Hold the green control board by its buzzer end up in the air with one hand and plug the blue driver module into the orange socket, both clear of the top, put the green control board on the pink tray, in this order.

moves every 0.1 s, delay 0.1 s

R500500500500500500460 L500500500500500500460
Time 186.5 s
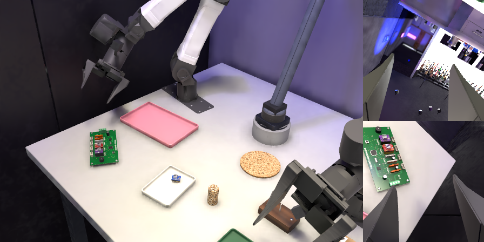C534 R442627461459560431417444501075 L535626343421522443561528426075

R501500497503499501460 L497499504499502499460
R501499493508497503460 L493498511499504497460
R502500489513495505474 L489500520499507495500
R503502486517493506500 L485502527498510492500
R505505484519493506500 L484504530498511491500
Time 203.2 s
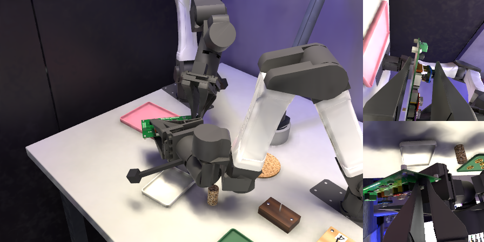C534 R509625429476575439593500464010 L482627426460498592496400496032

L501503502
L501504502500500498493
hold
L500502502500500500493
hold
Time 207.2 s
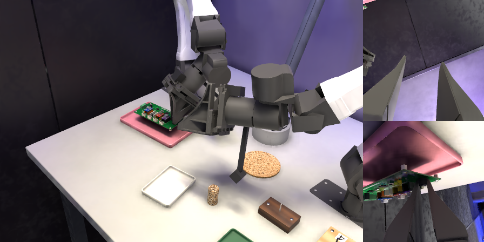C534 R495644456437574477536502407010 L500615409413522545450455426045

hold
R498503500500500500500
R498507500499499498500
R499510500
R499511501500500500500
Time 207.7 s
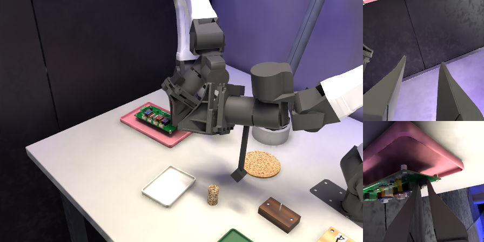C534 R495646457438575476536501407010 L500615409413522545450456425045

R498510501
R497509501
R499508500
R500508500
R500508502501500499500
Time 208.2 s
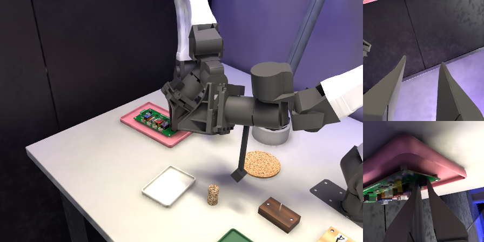C534 R495649456437574476537501407010 L500615409413522545450456425045

R500508503
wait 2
R502508505
hold
R502508505502500498510
R502504503
R502499503501501498500
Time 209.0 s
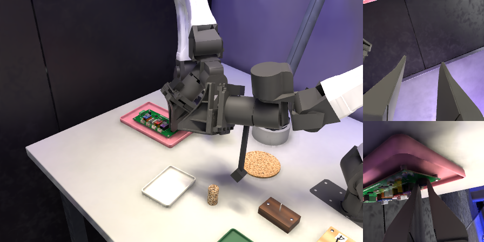C534 R494649455437573475537500407020 L500615409413522545450456425045

R503497503
R502495501
R504493499
R505489498499499498500
R505484500
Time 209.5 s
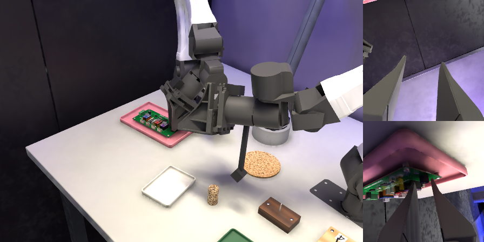C534 R494647456437574476536501407020 L500615409413522545450456425045

R507479501499500499500
R514472504
R521468507501500500500
R525467509501500500500
R524470510
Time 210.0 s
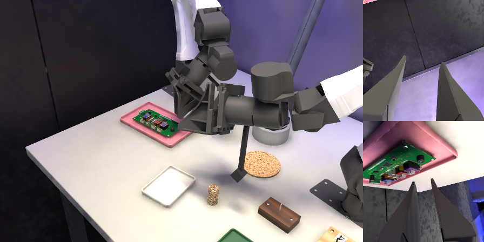C534 R501635458438575476537501407020 L500615409413522545450456425045

R518477508
R512485505
R506492502
R503497501500500499500
hold
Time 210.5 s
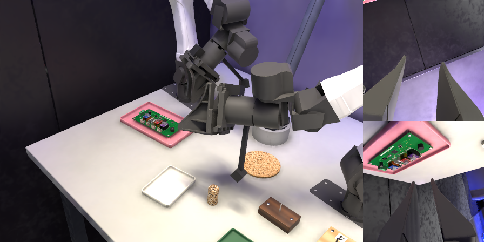C534 R506627461437574477536501407020 L500615409413522545450456425045

R502499500
hold
hold
hold
hold
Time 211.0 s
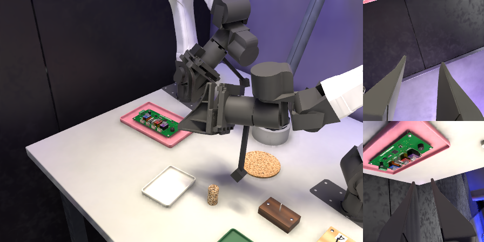C534 R507627461438575477537501407020 L500615409413522545450456425045

hold
hold
hold
hold
hold
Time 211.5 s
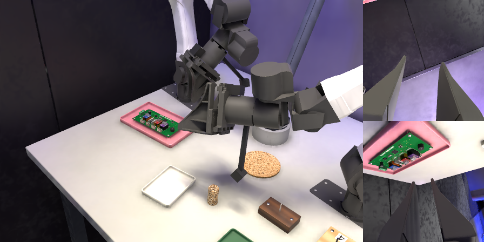C534 R507627461438575477537501407020 L500615409413522545450456425045

done
